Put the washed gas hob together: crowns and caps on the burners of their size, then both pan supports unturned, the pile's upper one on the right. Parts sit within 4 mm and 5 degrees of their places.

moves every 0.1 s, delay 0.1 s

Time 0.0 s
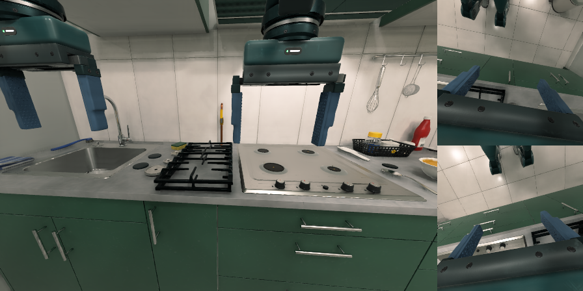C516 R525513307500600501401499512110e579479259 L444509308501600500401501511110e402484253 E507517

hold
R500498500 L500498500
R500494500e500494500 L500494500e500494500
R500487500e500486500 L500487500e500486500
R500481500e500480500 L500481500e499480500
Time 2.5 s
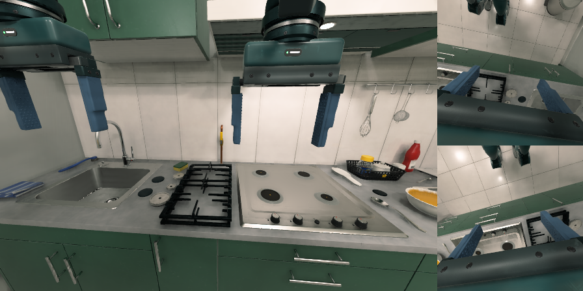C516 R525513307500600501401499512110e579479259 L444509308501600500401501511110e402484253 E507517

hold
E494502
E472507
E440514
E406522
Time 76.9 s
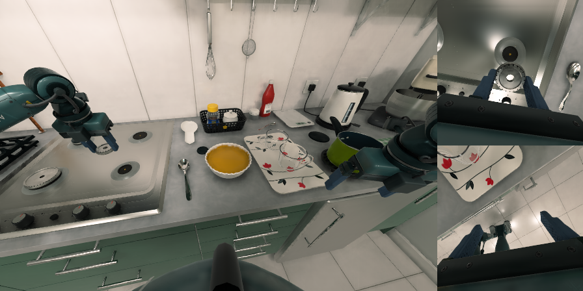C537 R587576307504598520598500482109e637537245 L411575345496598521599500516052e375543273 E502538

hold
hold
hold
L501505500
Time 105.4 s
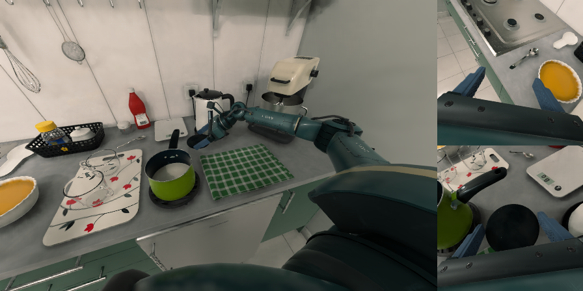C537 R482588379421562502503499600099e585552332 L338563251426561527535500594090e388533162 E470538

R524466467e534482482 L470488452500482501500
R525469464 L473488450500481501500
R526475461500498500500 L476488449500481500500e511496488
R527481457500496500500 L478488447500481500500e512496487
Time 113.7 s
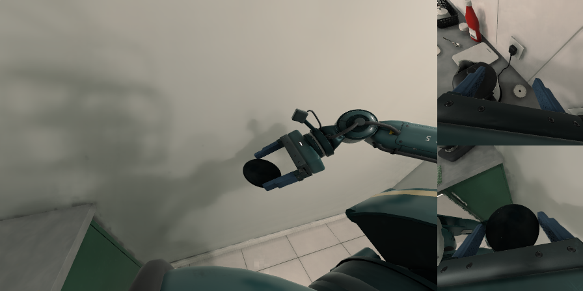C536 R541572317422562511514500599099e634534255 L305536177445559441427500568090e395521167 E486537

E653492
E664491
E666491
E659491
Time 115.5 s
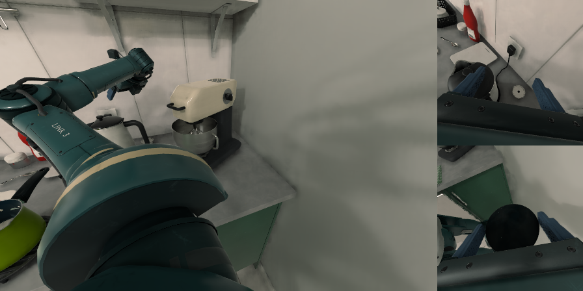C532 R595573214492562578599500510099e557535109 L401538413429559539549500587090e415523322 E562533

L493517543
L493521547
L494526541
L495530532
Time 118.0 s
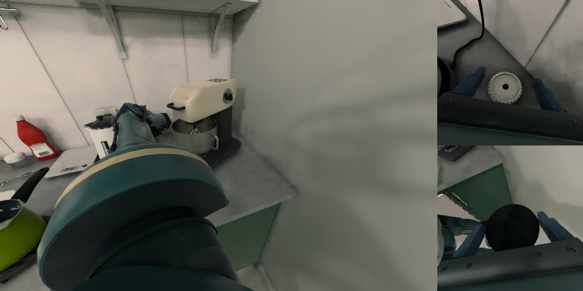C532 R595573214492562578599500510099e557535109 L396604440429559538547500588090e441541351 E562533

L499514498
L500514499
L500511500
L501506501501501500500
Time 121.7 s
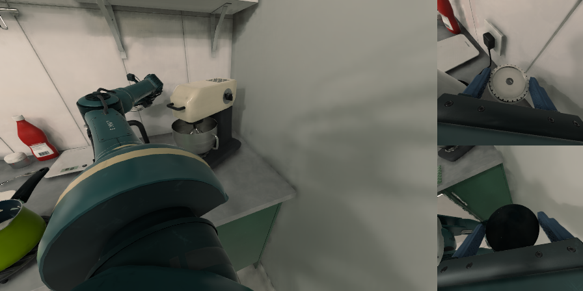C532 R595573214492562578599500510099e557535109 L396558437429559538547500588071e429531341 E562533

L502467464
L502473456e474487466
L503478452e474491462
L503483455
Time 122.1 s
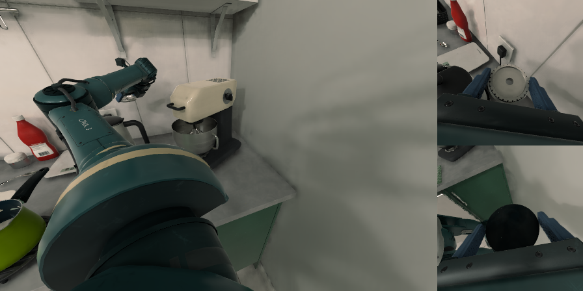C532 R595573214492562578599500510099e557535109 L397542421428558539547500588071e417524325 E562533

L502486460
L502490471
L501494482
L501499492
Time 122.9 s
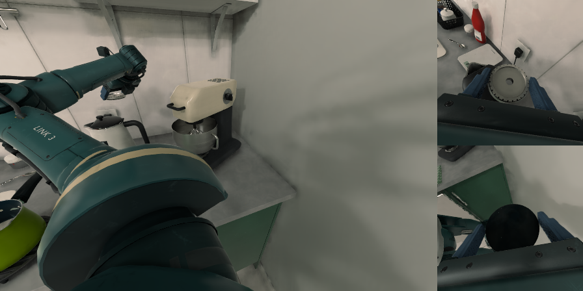C532 R595573214492562578599500510099e557535109 L398536404429559538547500588071e412521315 E562533

B496501501
B488501503
L498500500 B479502505
B471503506
B463505507
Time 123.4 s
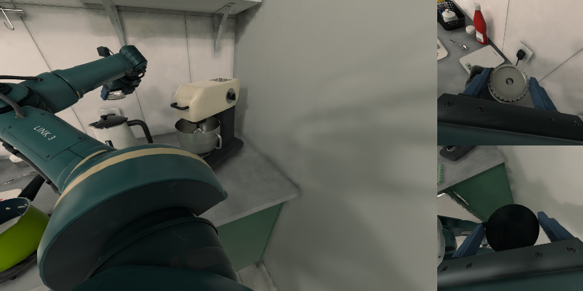C532 R595573214492562578599500510099e557535109 L398536404428559538547500588071e411521315 E562533

B455506509
B449506511
B443506512
B437507513
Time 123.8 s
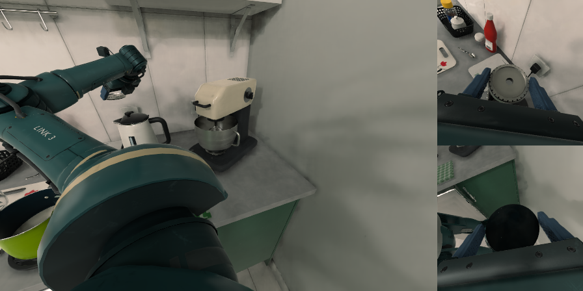C532 R595573214492562578599500510099e554535108 L398536404428559538547500588071e408521313 E562533

B434508514
B430508515
B429508515
B428508516
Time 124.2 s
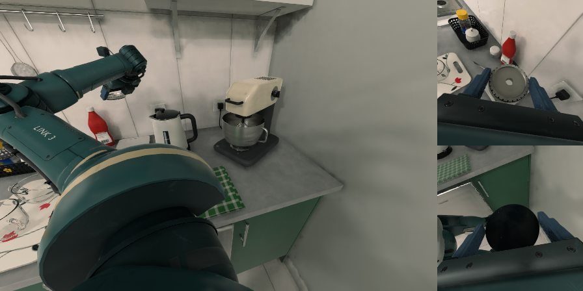C532 R595573214492562578599500510099e557535109 L398536404429559538547500588071e412521315 E562533

B428508516
B429508515
B430508514
B434507514
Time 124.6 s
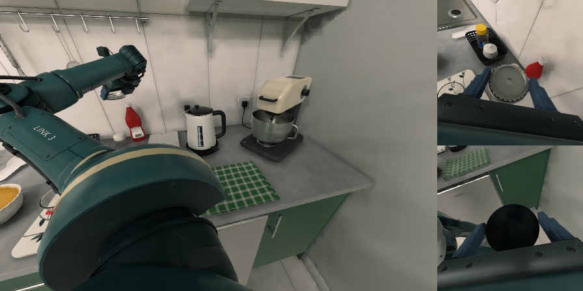C532 R595573214492562578599500510099e557535109 L398536404429559538547500588071e412521315 E562533

B438507514
B443507513
B449506511
B456505509
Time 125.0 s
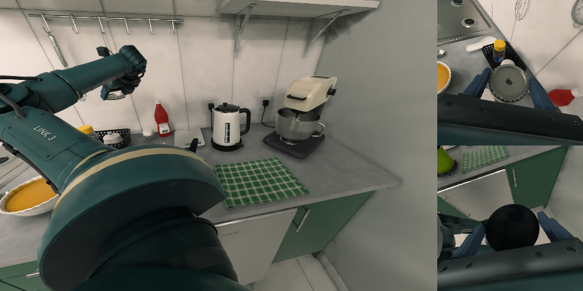C532 R595573214492562578599500510099e557535109 L398536405429559538547500588071e412521315 E562533

L502499500 B463504508
B470504506
B478503504
B487502503
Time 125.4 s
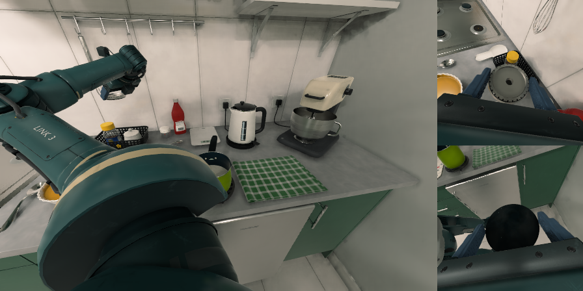C532 R595573214492562578599500510099e557535109 L398536405429559538547500588071e411521314 E562533

B494501502
B495502501
B489505502
B479509505
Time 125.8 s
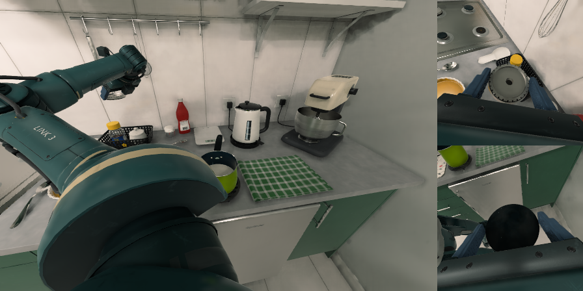C532 R595573214492562578599500510099e556535109 L398536405428558538547500588071e410521315 E562533

B470512508
B463515509
B456518511
B450520512
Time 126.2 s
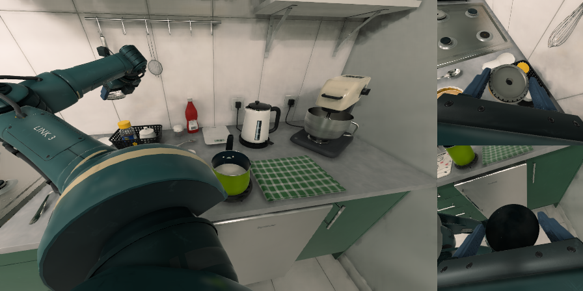C532 R595573214492562578599500510099e557535109 L398536404428559538547500588071e412521315 E562533

B445522513
B441524514
B438525515
B434526517
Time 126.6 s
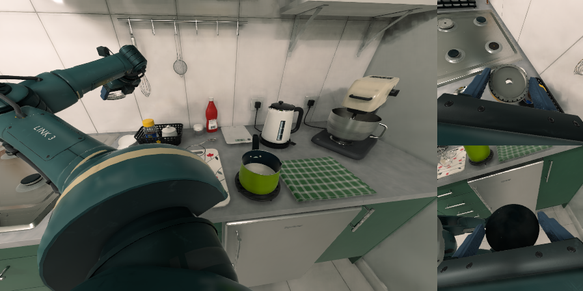C532 R595573214492562578599500510099e557535109 L398536404429559538547500588071e412521315 E562533

B433527517
B432527517
B433527516
B435526516
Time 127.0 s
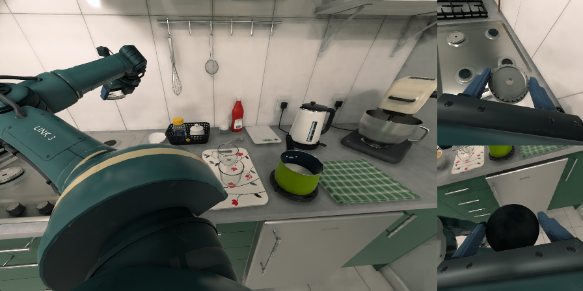C532 R595573214492562578599500510099e554535109 L398536404429559538547500588071e408521314 E562533

B437526516
B440524515
B444523513
B450521512
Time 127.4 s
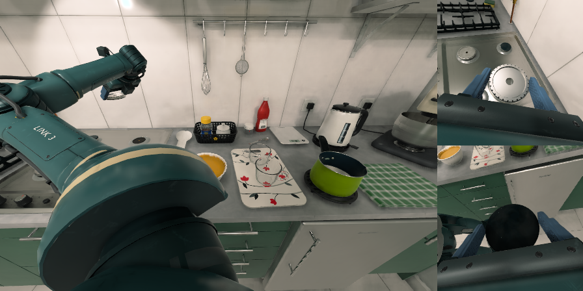C532 R595573214492562578599500510099e557535109 L398536404429559538547500588071e412521315 E562533

B456518511
B463515509
B469512507
B476510506
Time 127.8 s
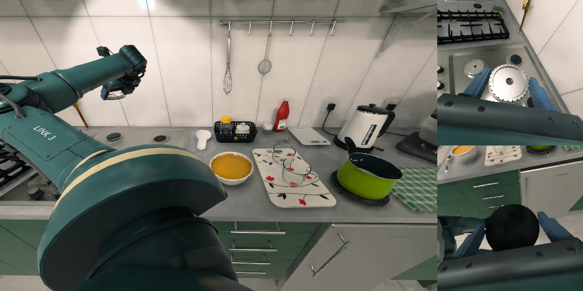C532 R595573214492562578599500510099e557535109 L398536405429559538547500588071e412521315 E562533

B484507504
hold
B497502501
B495504502
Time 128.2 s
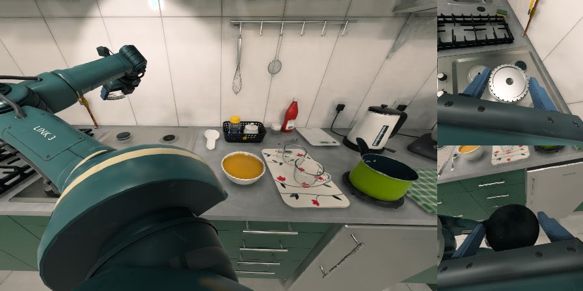C532 R595573214492562578599500510099e557535109 L398536405429559538547500588071e412521315 E562533

B489509503
B483513505
B477518506
B473521507
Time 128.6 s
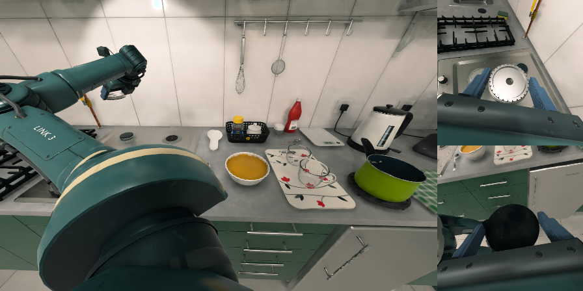C532 R595573214492562578599500510099e556535109 L398536404429559538547500588071e410521315 E562533

B468525508
B465528510
B461530511
B458532512
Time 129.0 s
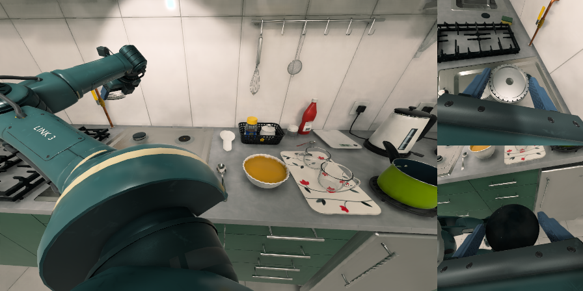C532 R595573214492562578599500510099e555535110 L398536404429559538547500588071e409521315 E562533

B455535512
B453537513
B451538513
B450539514
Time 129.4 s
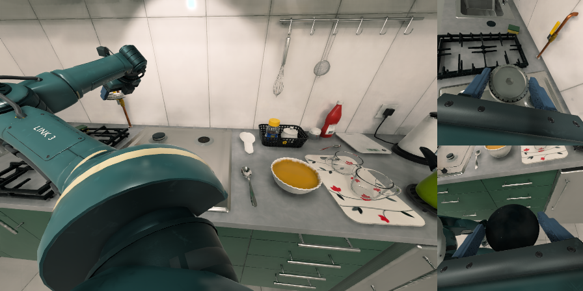C532 R595573214492562578599500510099e554535110 L398536404429559538547500588071e408521315 E562533

B449539514
B450539514
B450539514
B451538514
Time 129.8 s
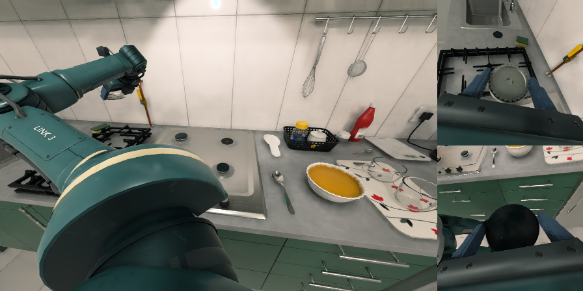C532 R595573214492562578599500510099e554535110 L398536404429559538547500588071e408521315 E562533

B453536513
B456534512
B459532511
B462530510
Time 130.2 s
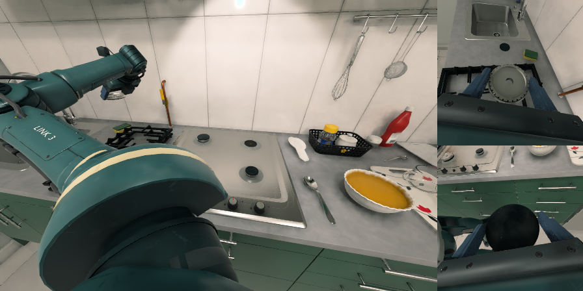C532 R595573214492562578599500510099e555535110 L398536405429559538547500588071e409521315 E562533

B465528510
B469524509
B475520507
B479516506
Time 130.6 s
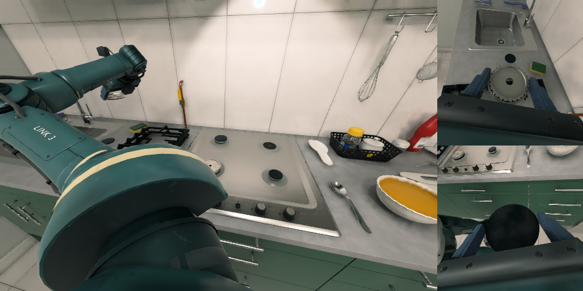C532 R595573214492562578599500510099e556535109 L398537404429559538547500588071e411521315 E562533

B484513504
B489508503
B494504501
hold
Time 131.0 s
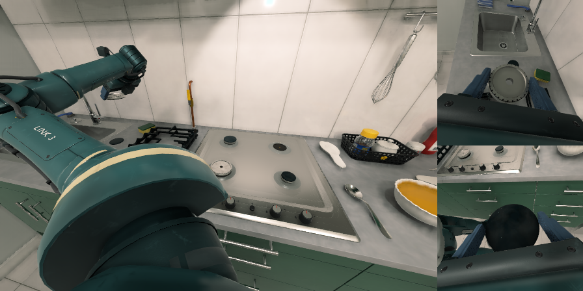C532 R595573214492562578599500510099e557535109 L398536404429559538547500588071e412521315 E562533

hold
hold
hold
hold
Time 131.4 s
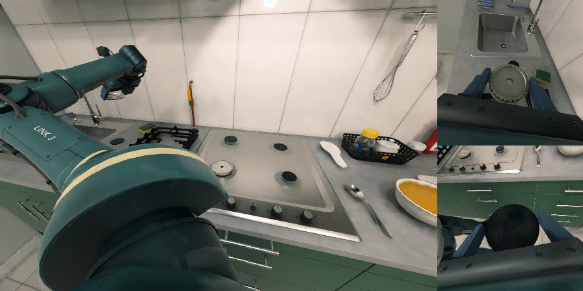C532 R595573214492562578599500510099e557535109 L398536404429559538547500588071e412521315 E562533

hold
L501500500
L506502501500502500500
L514505502500505500500
L526510503500509500500
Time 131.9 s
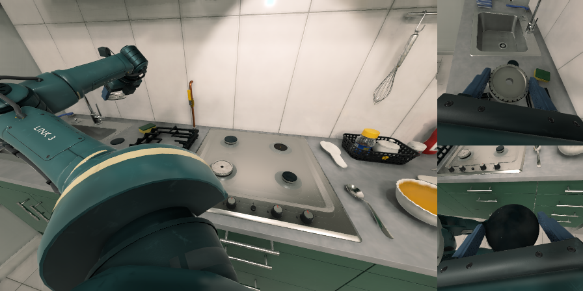C532 R595573214492562578599500510099e557535109 L400537405429559540549500587071e412521315 E562533

L538514505500512500500
L547518506500515500500
L552520506500517500500
L555520507500518500500e501509507
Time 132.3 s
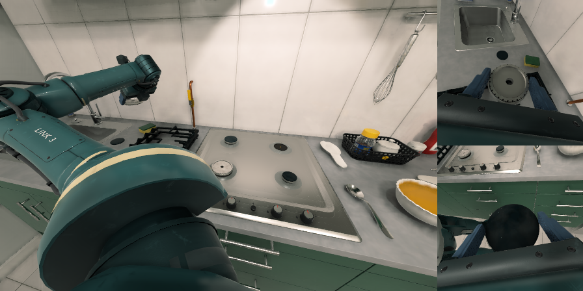C532 R595573214492562578599500510099e557535109 L416543406438558552564500577071e411523315 E562533

L555520506500517499500e503509511
L555520506500517499500e504507512
L556520506500518500500e506506514
L555520506500518500500
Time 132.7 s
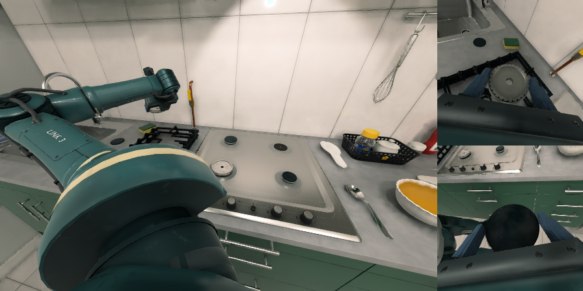C532 R595573214492562578599500510099e557535109 L440552409453558566581500558071e412526318 E562533

L555520506500518500500
L555520506500517500500
L556520505500518500500
L556521505500518500500
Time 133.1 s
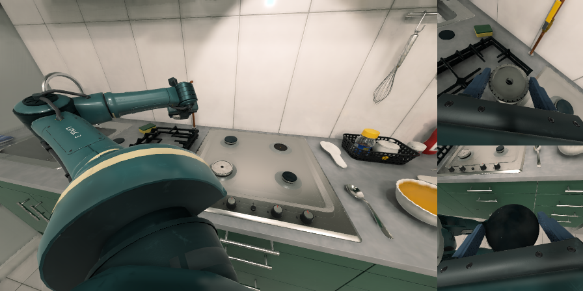C532 R595573214492562578599500510099e557535109 L463560411471558576593500536071e416528326 E562533

L556521505500518500500
L557520504500518500500e516510522
L556520504500518500500
L557520504500518500500
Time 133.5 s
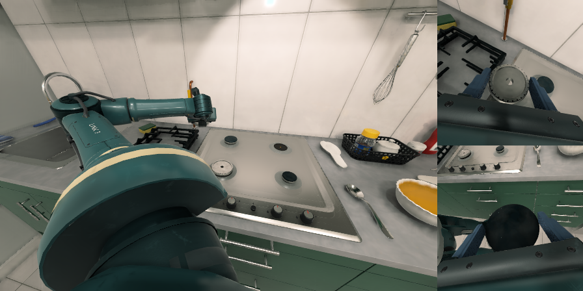C532 R595573214492562578599500510099e557535109 L489570413494558581600500507071e424532337 E562533

L556521503500518500500
L555520503500517500500
L555519503500517500500
L556520503500518500500
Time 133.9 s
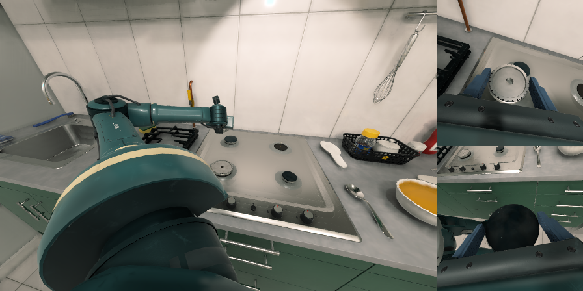C532 R595573214492562578599500510099e557535109 L510578414512559580599500485071e432534344 E562533

L556520502500518500500
L556520502500518500500
L555520502500518500500
L556520502500518500500
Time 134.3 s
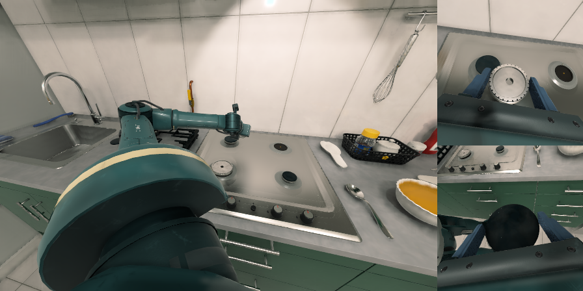C532 R595573214492562578599500510099e557535109 L534586414532559574592500460071e443540352 E562533

L554519501500517500500
L551518501500516500500
L546515501500515500500
L533510501500511500500e523507506
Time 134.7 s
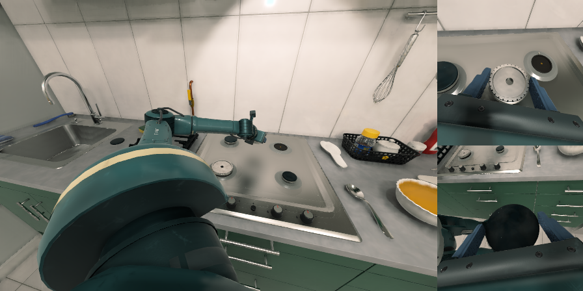C532 R595573214492562578599500510099e557535109 L556594415549559564580500440071e457547358 E562533

L520506501500506499500
L509502501500503499500
L502501500
hold
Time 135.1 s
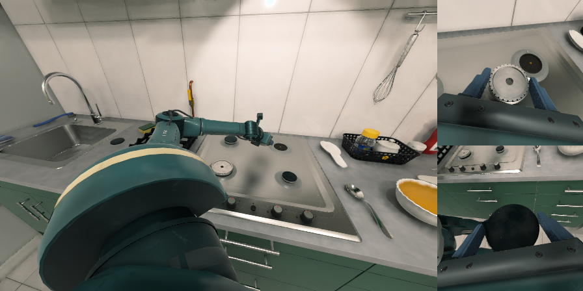C532 R595573214492562578599500510099e557535109 L564597415555559560574500433071e464549359 E562533

hold
hold
L506501501
L513503504
L526505507
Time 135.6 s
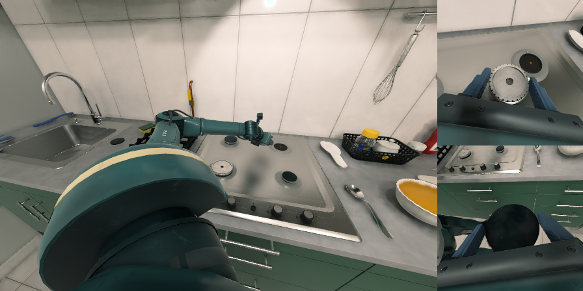C532 R595573214492562578599500510099e557535109 L564597415555559560574500433071e464549359 E562533

L537507510
L545509511
L546509512
L537509509e542508496
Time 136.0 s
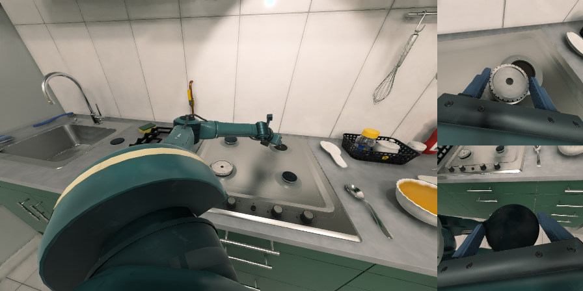C532 R595573214492562578599500510099e557535109 L579600419555559560574500433071e479554360 E562533

L526509506e532504496
L515511504
L507512502
L501512501
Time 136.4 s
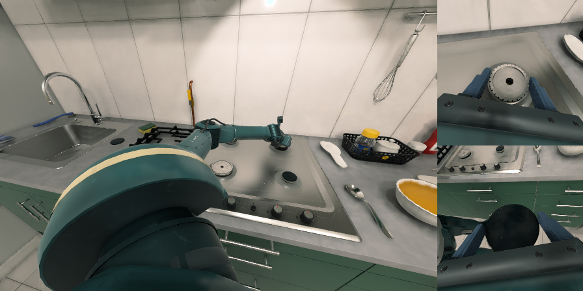C532 R595573214492562578599500510099e557535109 L591605422555559560574500433071e494558358 E562533

L500510500
L500506500
hold
hold
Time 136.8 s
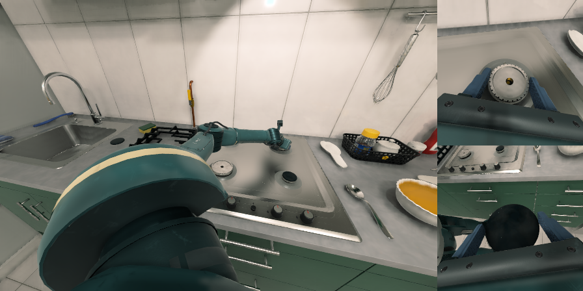C532 R595573214492562578599500510099e557535109 L591608422555558560574500433071e495559358 E562533

hold
L500500500500500501519
hold
L500500500500500500500
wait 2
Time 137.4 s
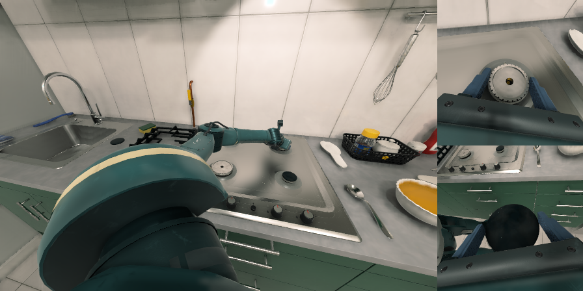C532 R595573214492562578599500510099e557535109 L591608422554559560574500433071e495559358 E562533

hold
hold
hold
R501500502500501500500 L500497500
